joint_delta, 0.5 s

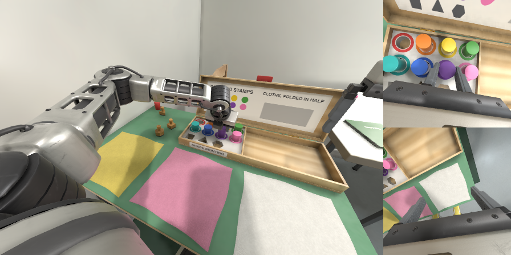R joints 123 27 -102 85 -61 97 -123, 452 -112 249, 0 0 -100, 0 -100 0, 110. L joints 96 46 -101 102 -118 70 71, 556 208 73, 52 7 -85, 13 -99 0, 37. Torso joints 233. Base. Head 36 36. Camera 111 51 402, 65 48 -59, 59 -81 0

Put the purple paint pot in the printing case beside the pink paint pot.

L496497480498488482512495 B500500500 E500500
